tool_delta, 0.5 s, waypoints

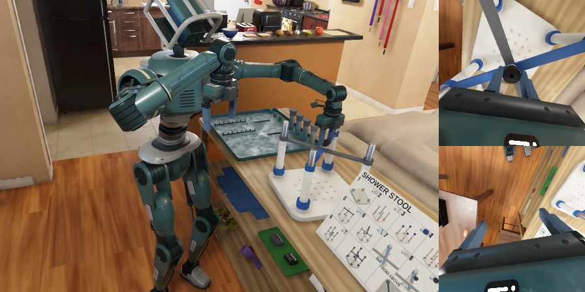R 18 430 951, 0 100 0, 63 0 78, 110. L 458 640 1247, -2 100 3, 89 0 45, 35. Base. Camera 909, 2 48 88, 100 -4 0

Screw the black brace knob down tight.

R499499501500500500500 L498499500499500633499 B500500500
